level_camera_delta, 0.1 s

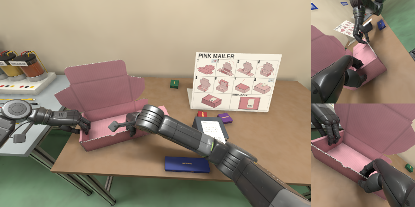R -107 492 332, -19 98 -6, -38 -2 93, 0, tips 16 36 124, 25 51 125, 6 50 125, -10 43 55, -22 42 50. L -320 493 334, 19 98 8, -93 20 -31, 3, tips 15 -44 123, 25 -61 125, 5 -62 124, -10 -44 58, -22 -41 51. Base. Head 0 42. Camera 543, 0 69 72, 100 0 0

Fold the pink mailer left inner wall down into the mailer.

R499496499500500500501t500500500i501501499m501501499r500500500l500500500 L499513497497500500497t505468481i496519492m500516492r500501498l500500500 B500500500
